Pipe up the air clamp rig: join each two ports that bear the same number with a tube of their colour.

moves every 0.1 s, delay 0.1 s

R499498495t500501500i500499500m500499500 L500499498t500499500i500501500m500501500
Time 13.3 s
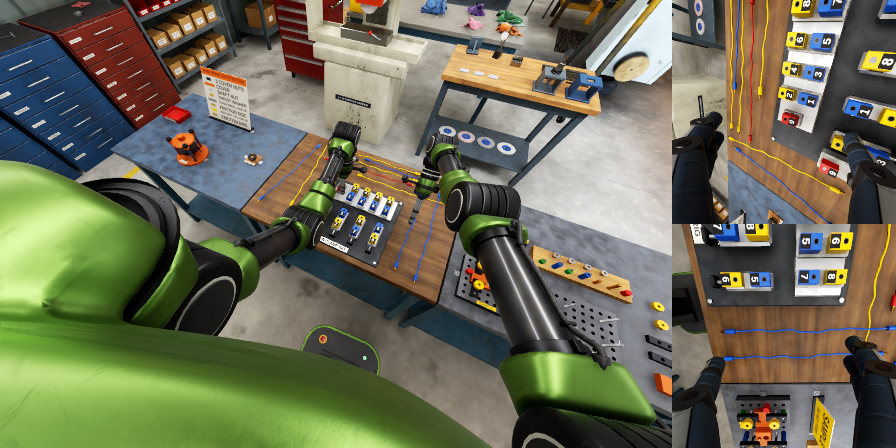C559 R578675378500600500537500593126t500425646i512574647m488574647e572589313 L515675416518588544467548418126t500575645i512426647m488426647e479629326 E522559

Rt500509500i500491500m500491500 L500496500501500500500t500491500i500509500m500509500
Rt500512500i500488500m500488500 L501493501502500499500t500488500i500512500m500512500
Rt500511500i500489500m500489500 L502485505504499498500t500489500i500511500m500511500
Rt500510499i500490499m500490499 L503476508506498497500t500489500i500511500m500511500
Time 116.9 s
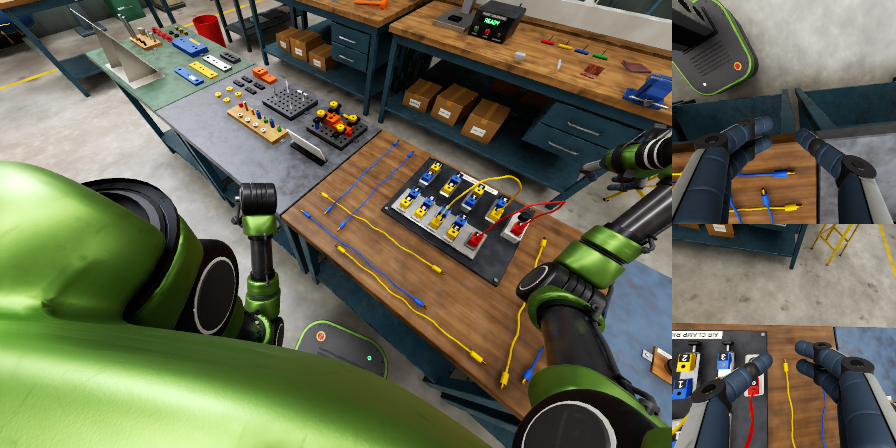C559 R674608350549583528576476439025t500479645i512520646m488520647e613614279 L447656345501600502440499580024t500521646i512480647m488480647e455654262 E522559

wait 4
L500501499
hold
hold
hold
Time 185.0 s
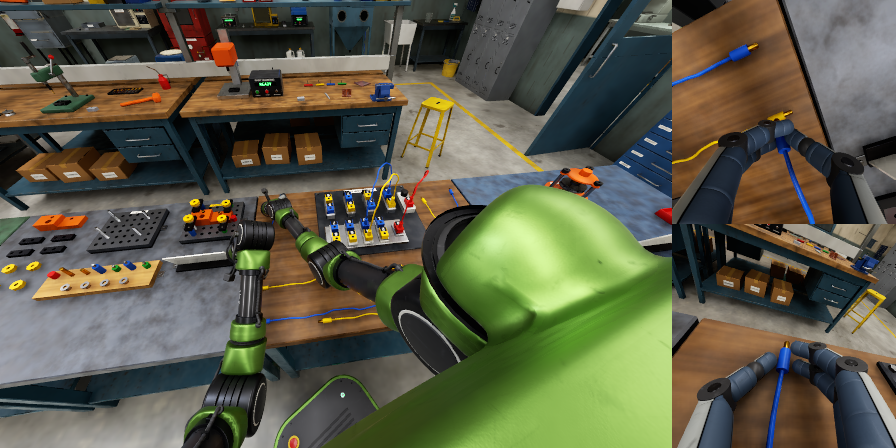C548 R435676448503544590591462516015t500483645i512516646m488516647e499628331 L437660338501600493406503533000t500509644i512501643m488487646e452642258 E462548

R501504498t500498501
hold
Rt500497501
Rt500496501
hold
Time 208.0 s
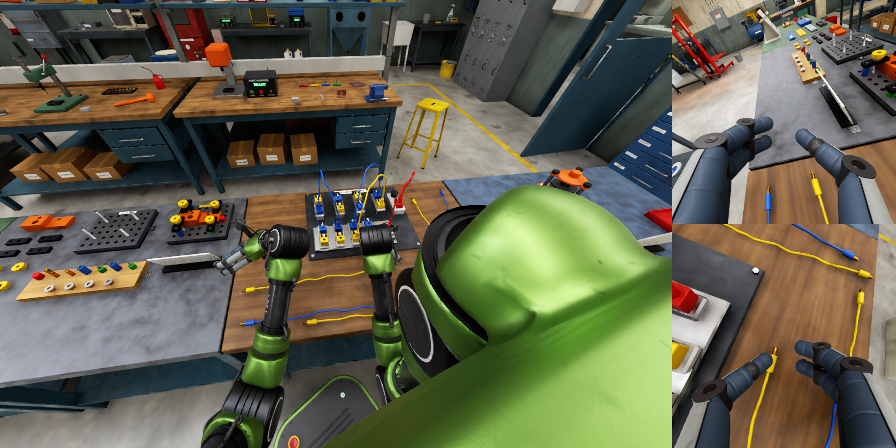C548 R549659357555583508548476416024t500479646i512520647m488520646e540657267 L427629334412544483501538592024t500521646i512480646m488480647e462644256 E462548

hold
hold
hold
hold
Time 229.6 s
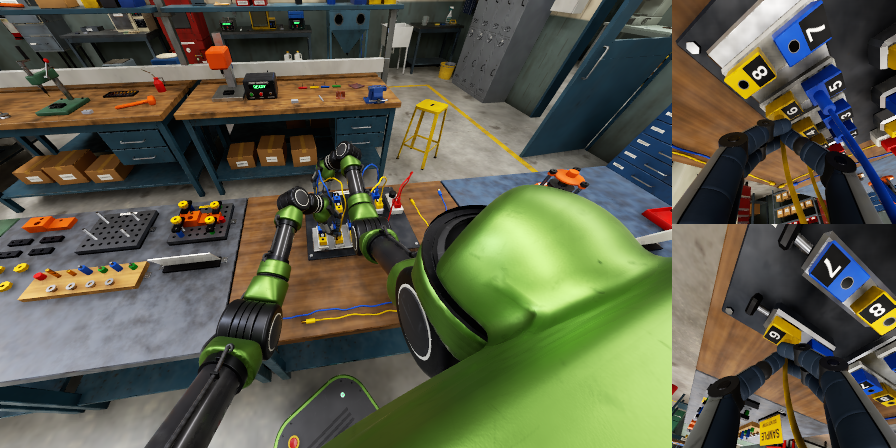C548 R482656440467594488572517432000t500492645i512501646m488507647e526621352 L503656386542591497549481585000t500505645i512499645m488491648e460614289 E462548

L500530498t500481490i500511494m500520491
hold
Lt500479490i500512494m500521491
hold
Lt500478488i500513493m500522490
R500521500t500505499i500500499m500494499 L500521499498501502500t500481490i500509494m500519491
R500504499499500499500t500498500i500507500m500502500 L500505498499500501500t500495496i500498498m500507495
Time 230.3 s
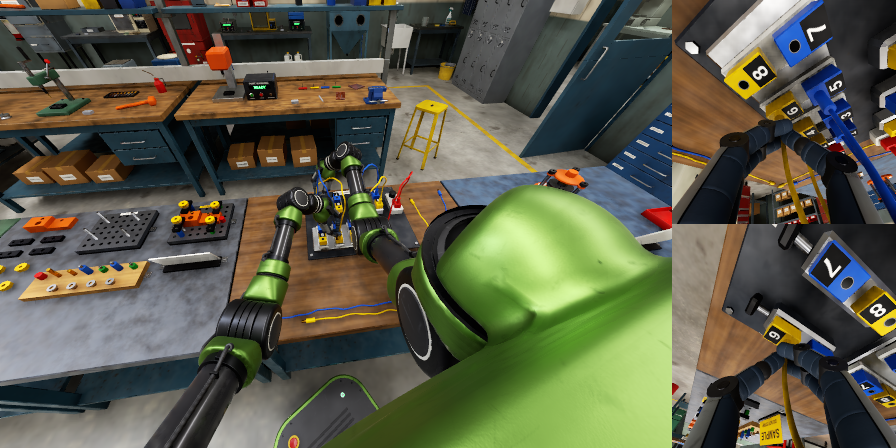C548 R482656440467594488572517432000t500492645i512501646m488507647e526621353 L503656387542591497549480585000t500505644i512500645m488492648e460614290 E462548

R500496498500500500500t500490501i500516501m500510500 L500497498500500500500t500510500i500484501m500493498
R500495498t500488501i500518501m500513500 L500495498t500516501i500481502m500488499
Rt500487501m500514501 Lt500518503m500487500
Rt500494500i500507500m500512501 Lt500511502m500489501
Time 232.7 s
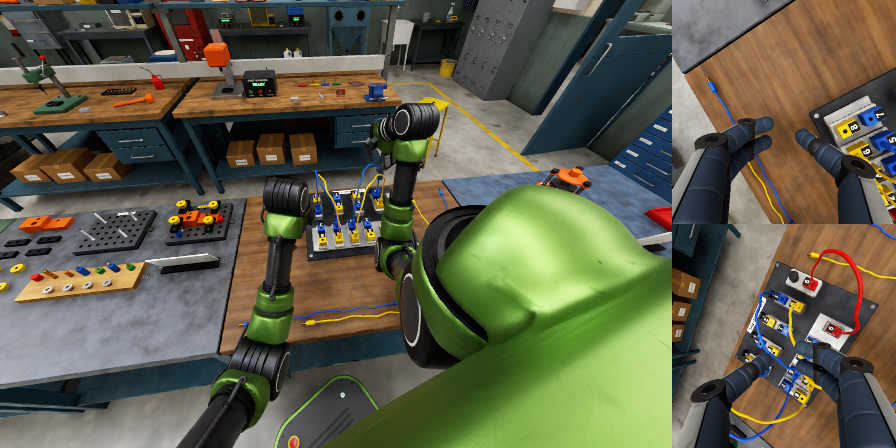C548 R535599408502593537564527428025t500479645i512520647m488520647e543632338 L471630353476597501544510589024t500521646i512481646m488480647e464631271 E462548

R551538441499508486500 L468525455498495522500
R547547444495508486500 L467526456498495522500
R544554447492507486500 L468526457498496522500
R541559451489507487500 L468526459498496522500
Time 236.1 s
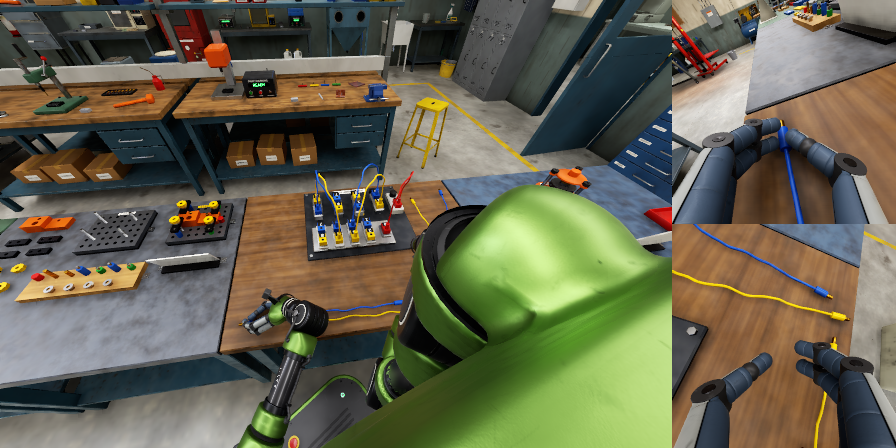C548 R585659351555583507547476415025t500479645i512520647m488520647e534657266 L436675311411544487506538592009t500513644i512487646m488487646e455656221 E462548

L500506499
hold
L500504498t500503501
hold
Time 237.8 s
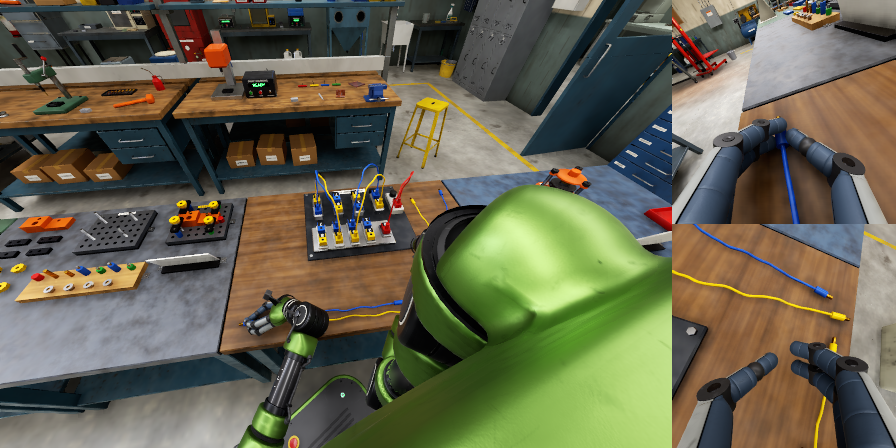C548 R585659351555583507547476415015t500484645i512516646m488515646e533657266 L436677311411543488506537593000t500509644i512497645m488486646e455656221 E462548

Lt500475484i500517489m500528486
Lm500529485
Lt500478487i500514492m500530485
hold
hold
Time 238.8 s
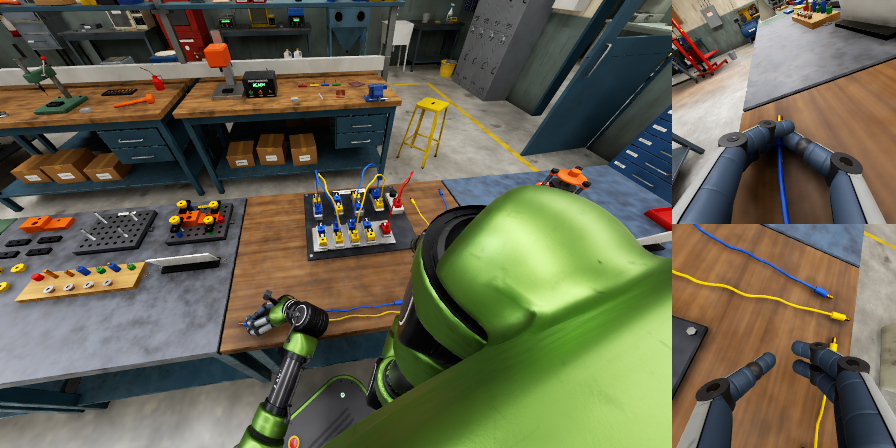C548 R585659351555583507547476415017t500482645i512517646m488516646e534657266 L436676311411544488506538592000t500505642i512502642m488485647e455656221 E462548

R474497491495504490500 L501472499503499483500t500486493i500508495m500525488
R460496485493506485500 L502472499503499474500t500491497i500504498m500520491
R448496479492506481500 L503476499504499469500t500493498i500503499m500519492
R442496473493506478500 L503480499505500466500t500489495i500506497m500521490
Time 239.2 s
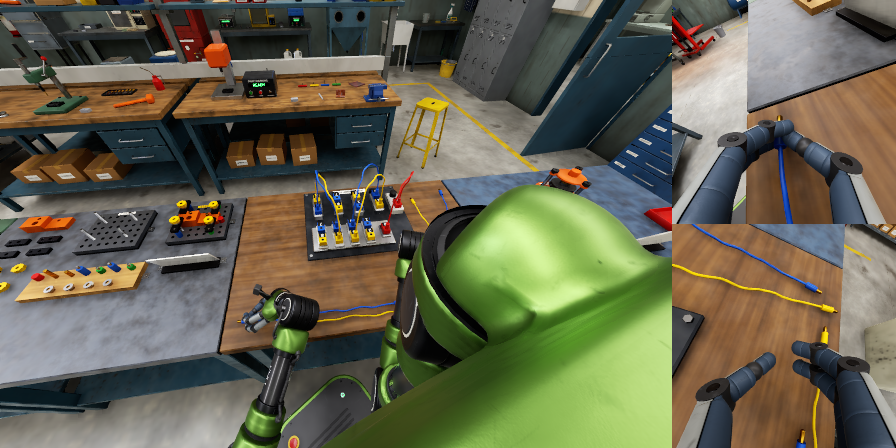C548 R576658347565576499539466415017t500482645i512517646m488516646e535656262 L437669311422561488512533593000t500507643i512501643m488485647e455656222 E462548

R442497468496504478500 L503483499505500466500t500483490i500510494m500524488
R445499462501501478500 L504484498506499465500t500486493i500506496m500520490
R453503459507497480500 L505484499506499465500t500490496i500504498m500519492
R465511460511492483500 L505485498506499466500t500493498i500501500m500517493
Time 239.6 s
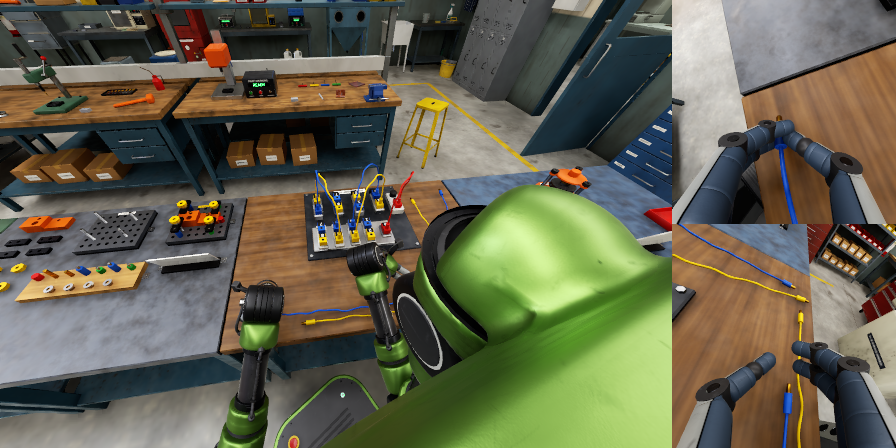C548 R560657339580560493527454415017t500482645i512517646m488516646e545655255 L439664311447585492522523595000t500507643i512502642m488486647e453656224 E462548

R478519466512490487500 L504487498505500471500i500502499
R489526476509491492500 L503491498503500479500m500516493
R496528486506494496500 L502495499502500487500t500490496i500503498m500517493
R499523494
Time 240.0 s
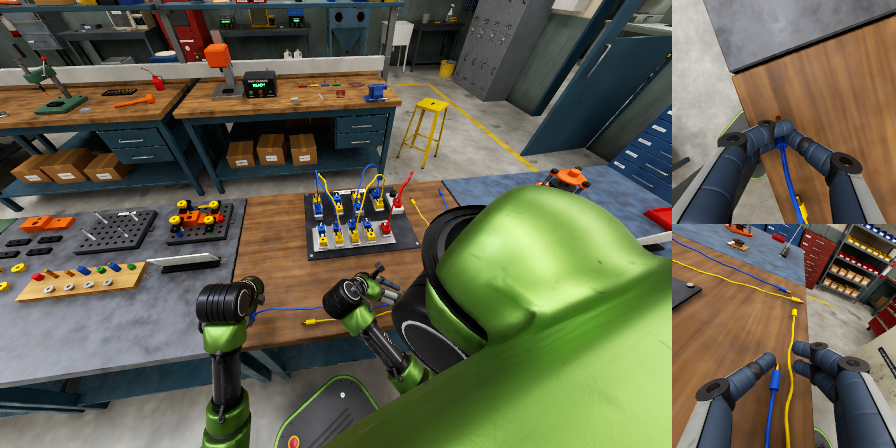C548 R550663328589545509528461412017t500482645i512517646m488516646e565649249 L441660311481598498527508596000t500508644i512501643m488486647e450655226 E462548

R500517497
hold
R500504498500500500500
R500500499
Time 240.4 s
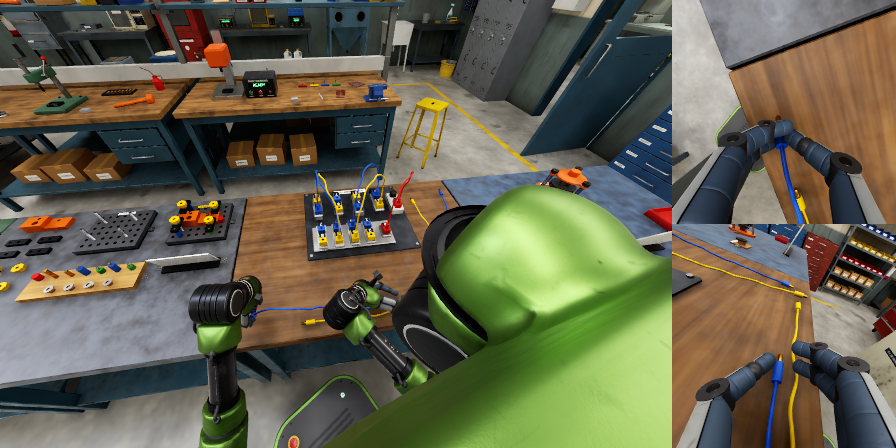C548 R550668326589544511529462412017t500482645i512517646m488516646e569647248 L441660311484599498527506596000t500508644i512501643m488486647e449655226 E462548

hold
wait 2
R500503499500499500500t500501500i500499500
R500507499500498500500t500504499i500498500m500498500
R500512499500497500500t500501500i500501500m500500501
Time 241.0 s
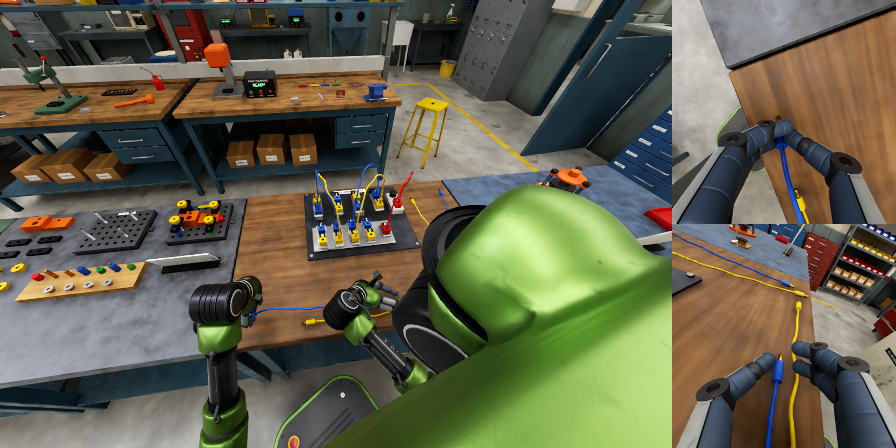C548 R550669327589544511530462412017t500483645i512517646m488516646e569647248 L441660311484599498527506596000t500508644i512501643m488486647e450655226 E462548

R501515499500496500500i500500501m500499500
R501515499m500501500
R501513500t500499500i500499500
R500511500
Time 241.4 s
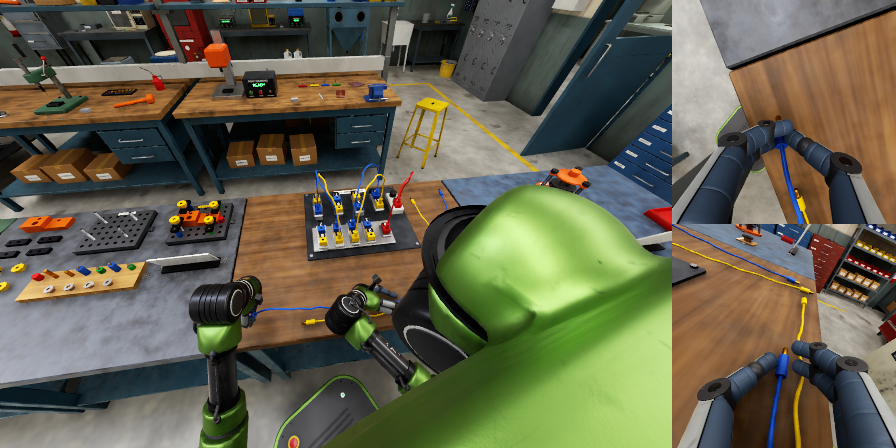C548 R550673327589543515533462413016t500484645i512517647m488516647e571646247 L441660311484599498527506596000t500508644i512501643m488486647e449655226 E462548

R500510499
R500508499
R500506499m500499500 Lt500491497m500518492
R500505499
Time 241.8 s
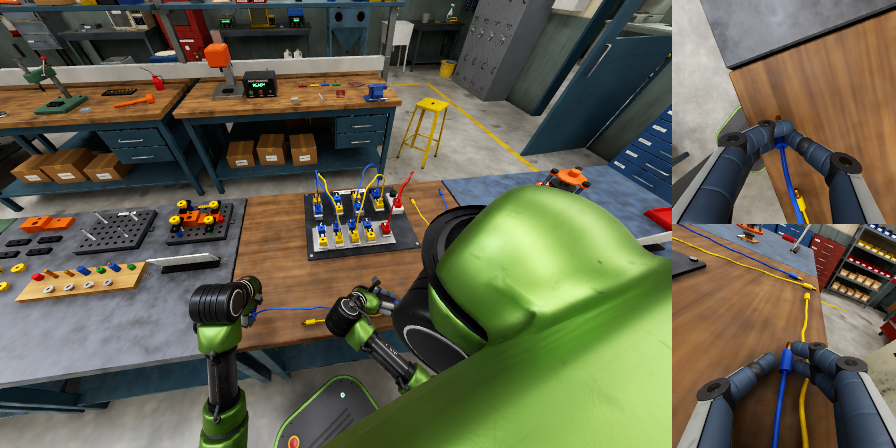C548 R550676327589543515533462413015t500484645i512516647m488516647e571646247 L441660311484599498527506596000t500508644i512501643m488486647e450655226 E462548

Rt500498501
hold
Rt500496502
hold
Rt500495502
R501503497t500502501i500495500m500495500
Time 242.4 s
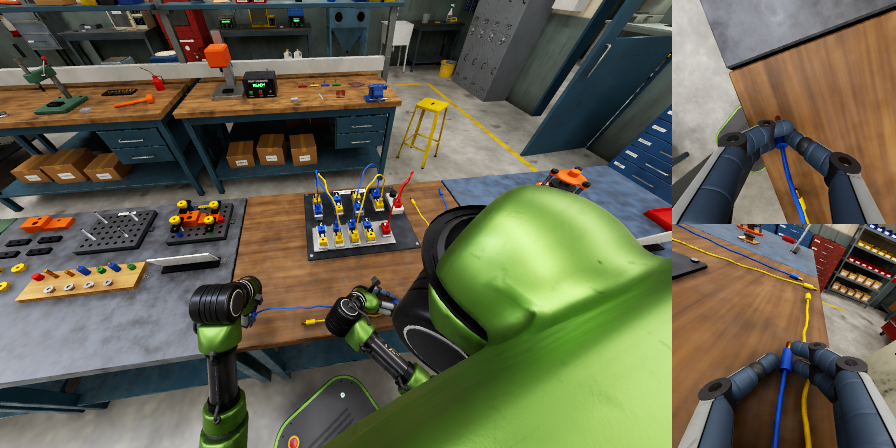C548 R550677327589543515533463413013t500486644i512516647m488516647e571646247 L441660311484599498527506596000t500508645i512501643m488486647e450655226 E462548

R501502497t500503501
R501501497t500503501i500495500m500495500
Rt500498501i500495500m500499500
Ri500495500
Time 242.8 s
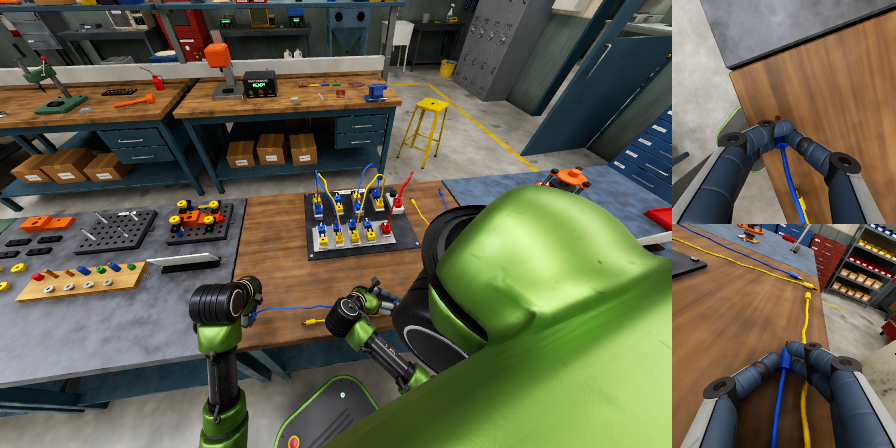C548 R550677327589543515533463413007t500488646i512511647m488514648e572646247 L441660311484599498527506596000t500508645i512501643m488486647e450655226 E462548

Ri500495500
Rt500501500i500499500m500497499
R501501499t500513494i500492496m500488495
R501499499t500525487i500483491m500478490
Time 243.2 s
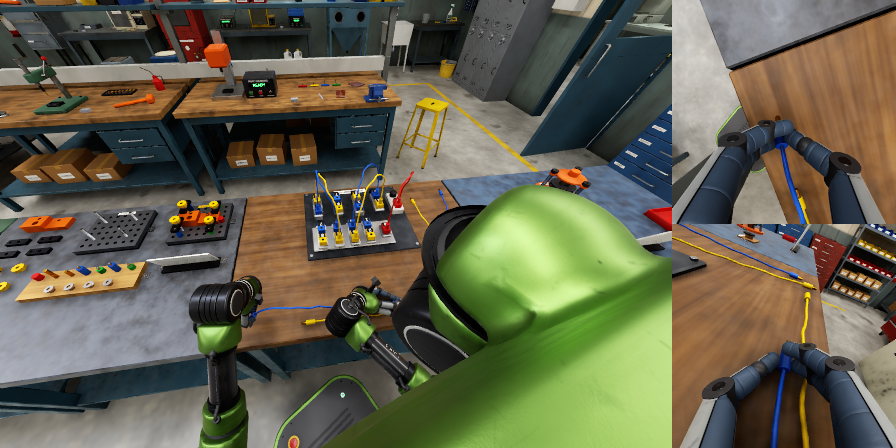C548 R550677327589544515533462413005t500488645i512507647m488513647e572646247 L441660311484599498527506596000t500508645i512501643m488486647e450655226 E462548

R501496499t500530480i500478486m500472485
R501489499t500524485i500485491
R500481499t500517491i500491495m500474488
R500475499t500510496i500496498m500478490
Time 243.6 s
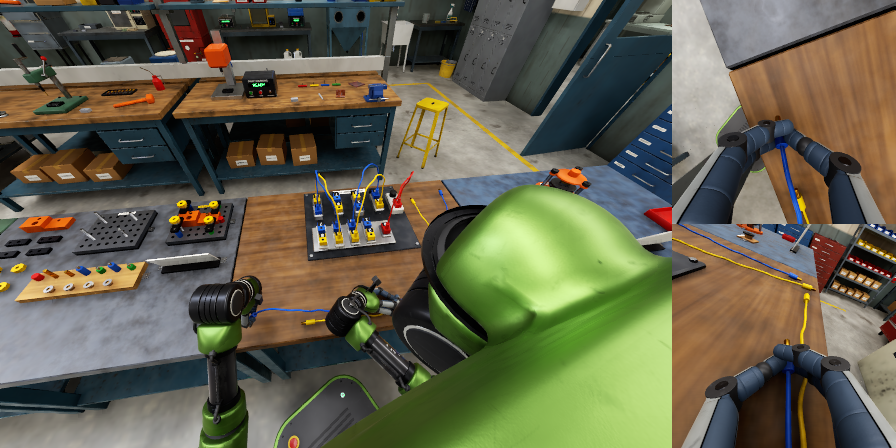C548 R550675327589544515533462414000t500494642i512498642m488514648e571646247 L441660311484599498527506596000t500508645i512501643m488486647e449655226 E462548

R500473499t500507498i500499500m500481492
R500477499
R500484499
hold
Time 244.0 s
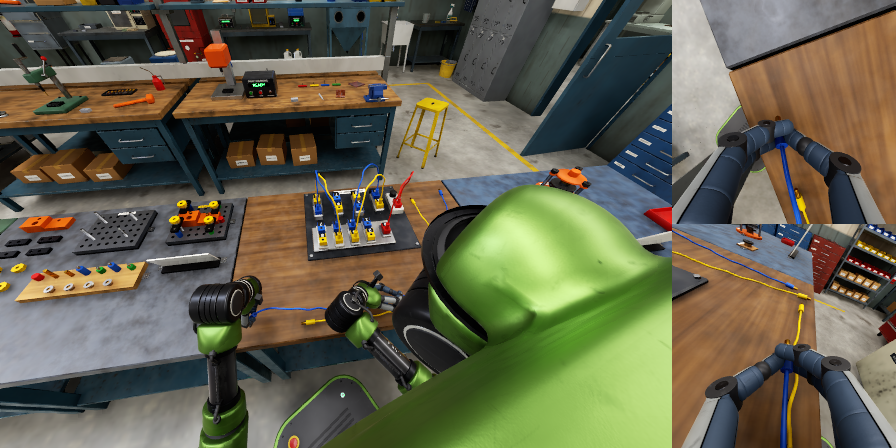C548 R550667327589544515533462414000t500492644i512499643m488514648e571646247 L441660311484599498527506596000t500508645i512501643m488486647e449655226 E462548

R500496499
hold
hold
hold
B498497500
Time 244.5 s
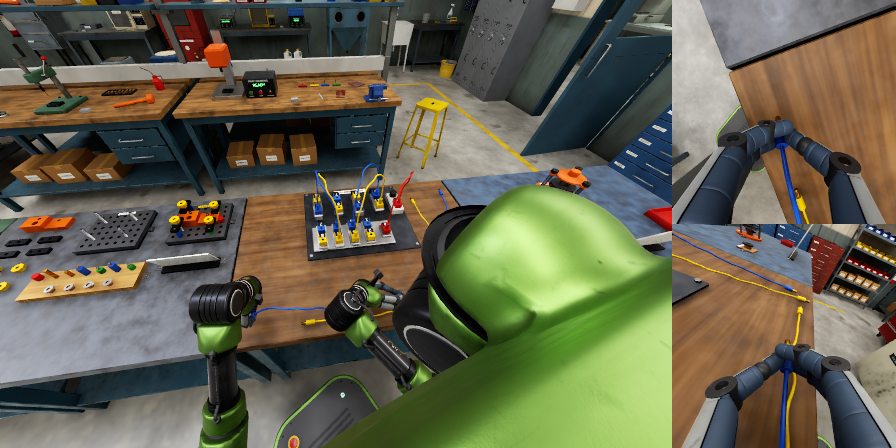C548 R550666327589544515533462414000t500492644i512499643m488514648e571646247 L441660311484599498527506596000t500508645i512501643m488486647e449655226 E462548

B492487500
B484473500
B477461500
B472454499
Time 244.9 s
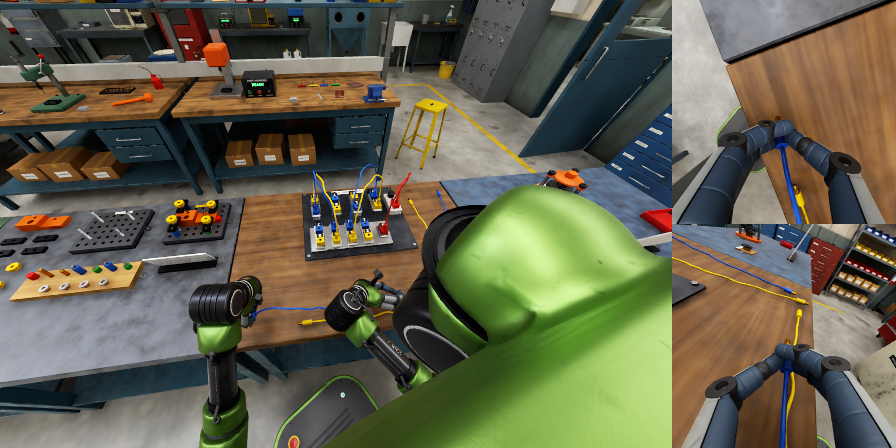C548 R551665327589543515533462413000t500492644i512499643m488514648e576646248 L442661311485599498527506596000t500508645i512501643m488486647e454655227 E462548

Li500504498m500519491 B470452499
B473455500
B478464500
B486476500
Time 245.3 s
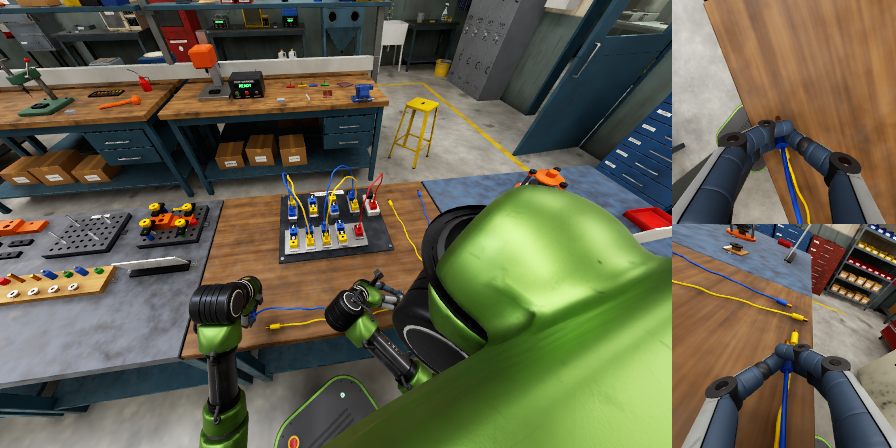C548 R549666327589544515533462414000t500492644i512499643m488514648e569646247 L440660311484599498527506596000t500508645i512501643m488486646e448655226 E462548

Ri500497498m500481491
hold
hold
hold
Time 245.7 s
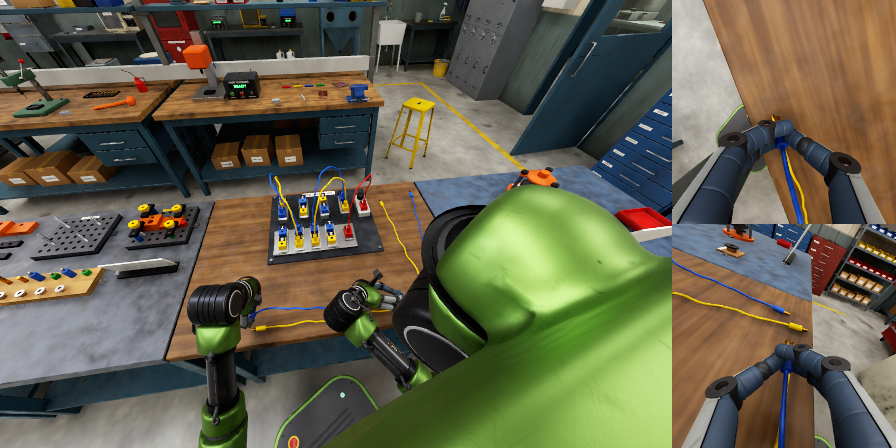C548 R549666326589544515533462414000t500492644i512499643m488514648e569647247 L440660310484599498527506596000t500508645i512501643m488486646e447655225 E462548

hold
hold
hold
hold
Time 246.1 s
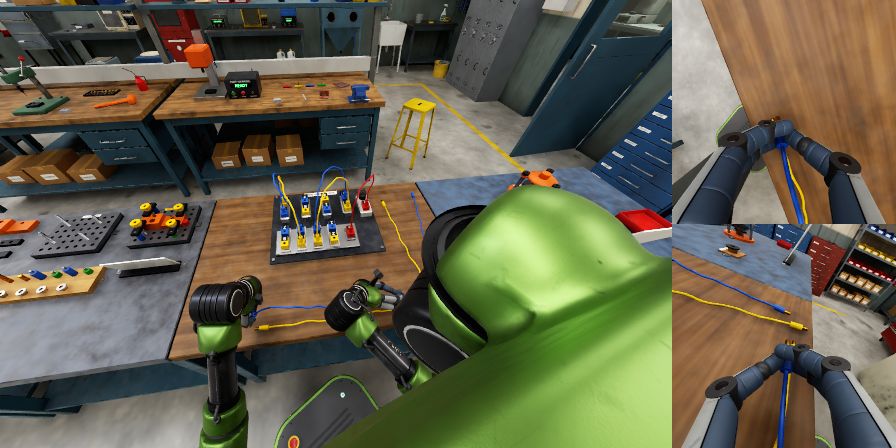C548 R550666327589544515533462414000t500492644i512499643m488514647e571646247 L441660311484599498527506596000t500508645i512501643m488486646e449655226 E462548

hold
hold
hold
hold
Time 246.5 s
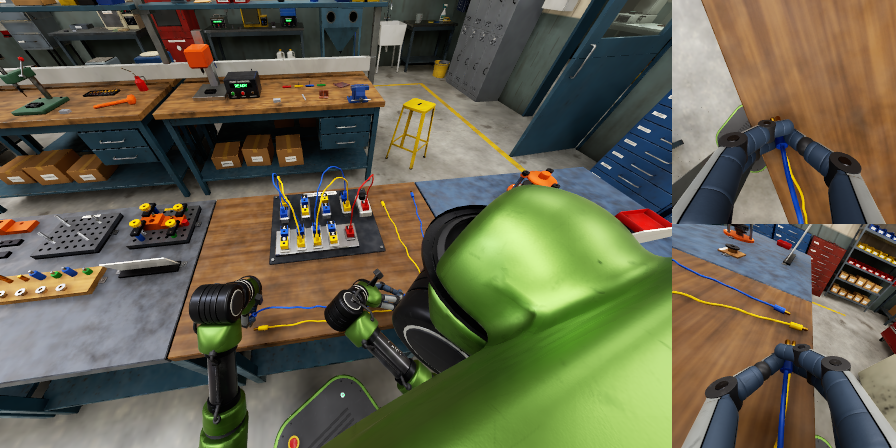C548 R550666327589544515533462414000t500492644i512499643m488514647e571646247 L441660311484599498527506596000t500508645i512501643m488486646e450655226 E462548

R493494505500500503500 L501498502500500499500
R482487511500500506500 L500497505499500498500
R467476522500500511500 L500495511498500496500
R454466531500499515500 L499494516497501494500
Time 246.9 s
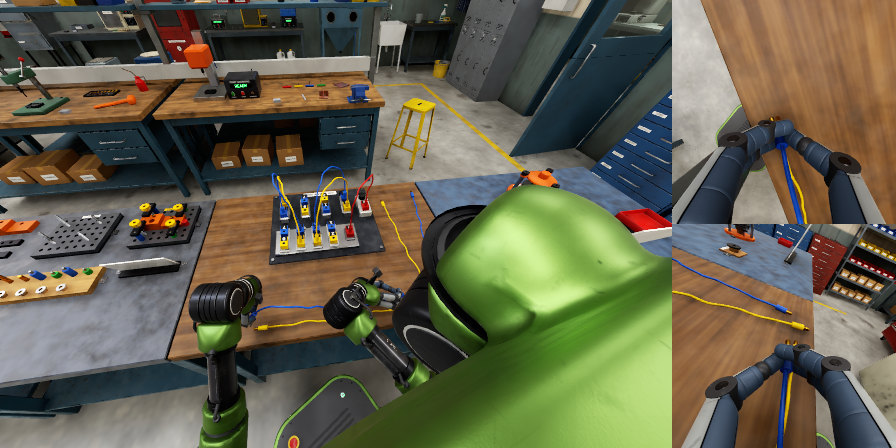C548 R548664328588546515534463414000t500492644i512499643m488514647e568648249 L441660312485599498527506596000t500508645i512501643m488486646e449655227 E462548

R446458538501498519500t500509497m500480491 L499491523498501493500
R442454541502496521500 L500490528498501492500
R441452542503495522500 L500487533499501491500
R441451541504494522500 L501485537500500490500
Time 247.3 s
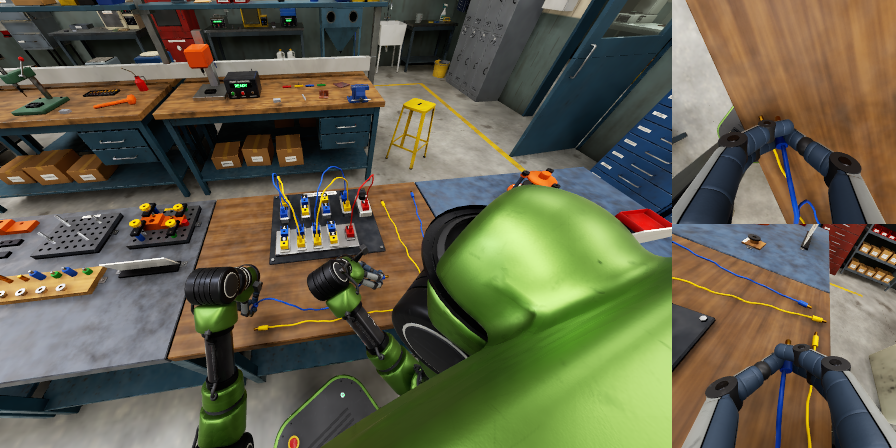C548 R532653339577562516542471414000t500491644i512499643m488513647e551655264 L441658318492600495528507596000t500508645i512501643m488486646e448653236 E462548

R442450540505493522500 L501483541501500490500
R443449539505492522500 L500481544502500490500
R444447539505492521500 L500479545502500489500
R445447540505492521500 L500477546503500489500
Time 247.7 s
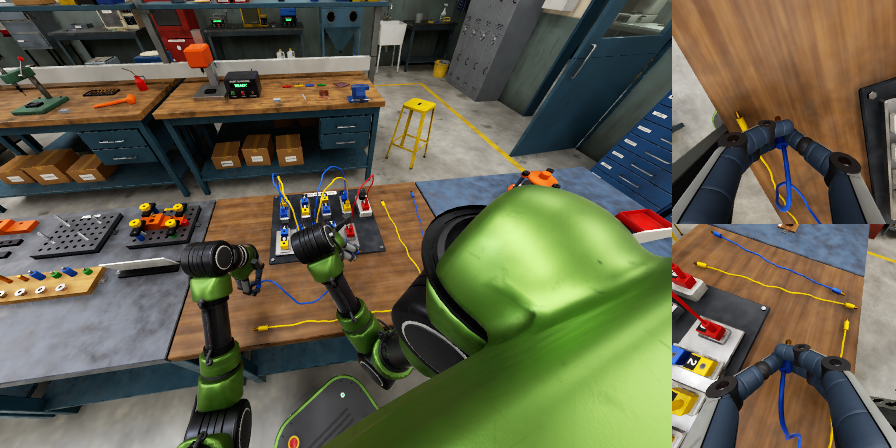C548 R514639352560576523552484416000t500491645i512499643m488513647e529656284 L442654330502600494529505596000t500508645i512501643m488486646e445648249 E462548

R447448543504492520500 L500476546503499489500
R450450547503492519500 L501476547503499489500
R454453553500493518500t500513494i500495497m500478489 L501476547503498489500
R458457560497494517500t500516492i500492496m500475487 L501477548503498489500
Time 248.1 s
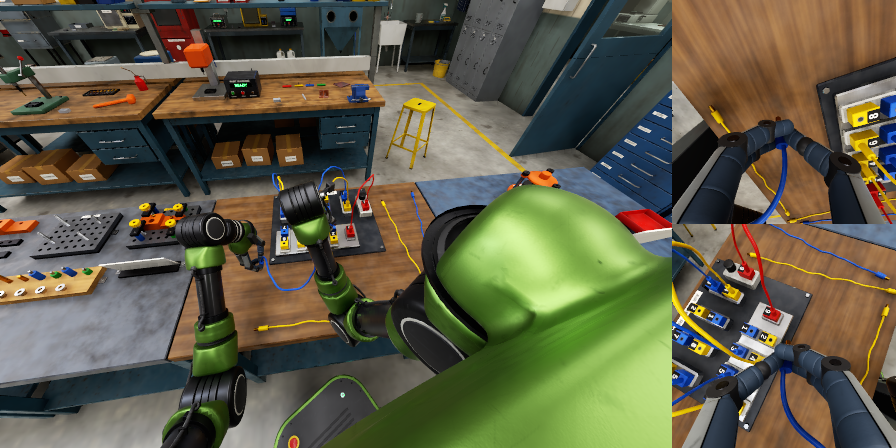C548 R494621368536587532562503422000t500491645i512499643m488513647e512648305 L442645347516599497529498596000t500508645i512501643m488486646e441639262 E462548

R464464568493495517500t500519490i500490495m500473486 L502478548503497489500t500487494i500506497m500521490
R470471574489495517500t500521488i500489494m500471484 L503479547503497489500t500484492i500509496m500524489
R477481580485495518500t500524486i500487492m500468482 L504480546503497489500t500481490i500511494m500526487
R482492582483494519500t500525485i500487492m500467481 L505481545504498490500t500478488i500512493m500528485
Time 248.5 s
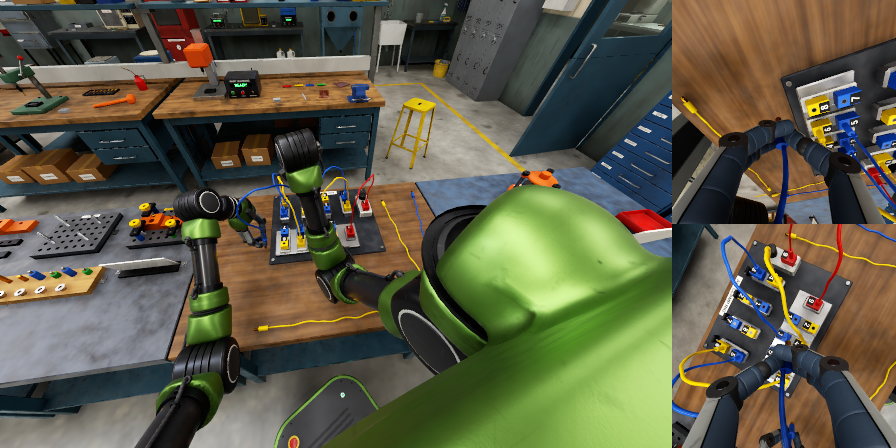C548 R481609386520594529565510425000t500492644i512497642m488513647e504634327 L443639361527596500526493596000t500508645i512502643m488486646e438629273 E462548

R486508581481492520500 L506484543504499491500t500475485i500514491m500530483
R488524577481490522500i500487492 L506487540504500493500t500474484i500514490m500531482
R489542569481489524500 L507492535503501494500i500514491m500532482
R491556560482490526500 L507496530503502495500t500475485
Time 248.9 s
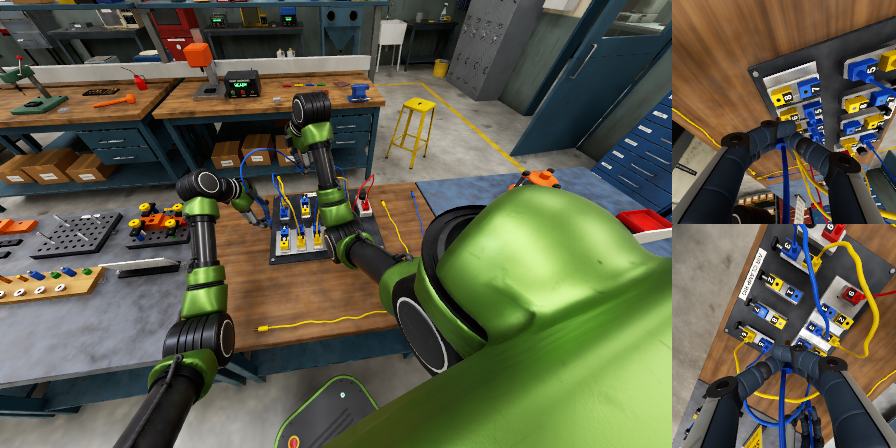C548 R474609415496600507570508429000t500493644i512496641m488513647e510619345 L445633378538592504523487596000t500507644i512504642m488486646e436619281 E462548

R493566547484494526500 L507505524503502497500t500478488i500511493m500530484
R496569535487498523500 L506514519503501498500t500483492i500508496m500526487
R498566522491500517500 L504526512t500489495i500503498m500522489
R500560511495501511500t500524486m500466480 L502534506502501499500t500492497i500501499m500519491
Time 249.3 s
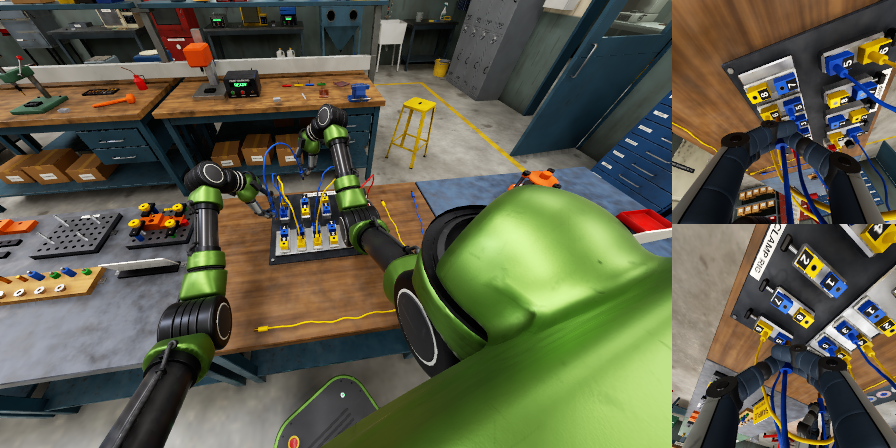C548 R470625431472595488573513433000t500493644i512496641m488513647e519613352 L447633387542590505525483596000t500507644i512504642m488486646e435612286 E462548

R500552503 L501537501
R500543499 L500534498
R500530498t500520490i500491495m500470483 L500526498
R501520498t500514494i500496497m500474486 L500518498
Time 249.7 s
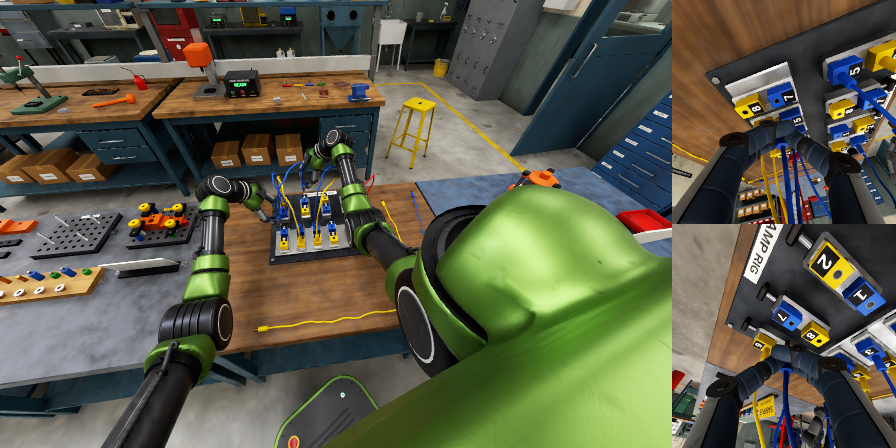C548 R470643436460590482571518432000t500493644i512495641m488513647e522616351 L448644390543590506525481595000t500508645i512503643m488486646e436613285 E462548

R500510498t500508497i500500499m500478489 L500510498
Rt500508497i500500499m500479490
Ri500499500
R500499498
